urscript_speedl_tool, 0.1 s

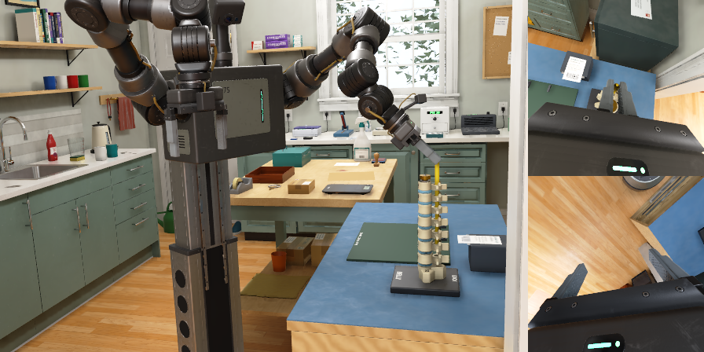R -142 147 1178, 0 100 0, 74 0 67, 110. L 424 240 1439, 68 71 -21, -28 -1 -96, 10. Base. Camera 577, -1 18 98, 100 5 0

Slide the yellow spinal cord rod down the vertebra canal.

speedl(in_tool([0.000, 0.000, 0.000, 0.00, 0.00, 0.00]), a=5) # right
rq_move(0) # right
speedl(in_tool([-0.074, -0.004, 0.079, 0.00, 0.00, 0.00]), a=5) # left
rq_move(255) # left
set_base([0.000, 0.000, 0.00])
